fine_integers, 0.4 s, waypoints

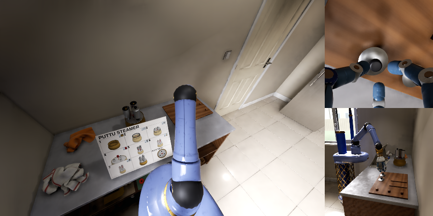R 534 -353 75, 21 -16 -97, 0 -99 16, 30, tips 0 -23 146, 20 11 146, -20 12 146. Base. Camera 16 116 785, 66 -31 -68, -42 -91 0
53404,-35272,7471,29669,221,3136,3006,0,-2301,14648,1983,1135,14618,-2008,1168,14628,0,0,0

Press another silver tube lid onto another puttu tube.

53553,-35429,4876,30024,173,2679,2917,0,-2154,14647,1974,1129,14618,-1974,1126,14625,-2,12,0
